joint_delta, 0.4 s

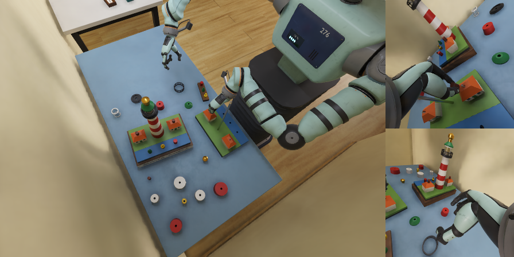R joints 36 85 -47 106 115 -39 18, 460 -302 202, -13 42 -90, 96 30 0, 41, tips 12 3 98, 12 76 99, 5 36 62. L joints 55 13 -73 102 60 -127 141, 396 -47 107, 0 0 -100, -99 -16 0, 2, tips 15 -28 104, 14 -49 106, 5 -38 53. Torso joints 295. Base. Camera 712 222 819, -24 -31 -92, -85 52 5

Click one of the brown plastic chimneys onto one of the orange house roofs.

R500500500500501500499501t500500500m500500500 L503492498487494510495498t500489497i502512496m500500500 B500500500
